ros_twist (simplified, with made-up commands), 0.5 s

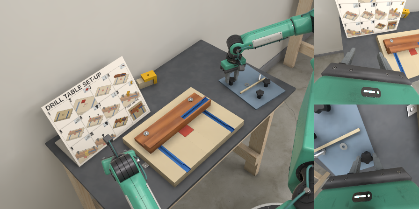R 453 -517 863, 0 0 -100, 71 70 0, 37. L 719 184 1019, 53 -52 -67, -71 -70 -2, 70. Base. Camera 251 758 2013, 31 -62 -72, -93 -37 -7

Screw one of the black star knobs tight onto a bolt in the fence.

right_twist: {linear: {x: 0.032, y: 0.056, z: 0.101}, angular: {x: 0.00, y: 0.00, z: 0.14}}
right_gripper: {position: 0.027}
left_twist: {linear: {x: -0.001, y: 0.000, z: 0.001}, angular: {x: 0.00, y: 0.00, z: 0.00}}
left_gripper: {position: 0.070}
cmd_vel: {linear: {x: 0.000, y: 0.000}, angular: {z: 0.000}}
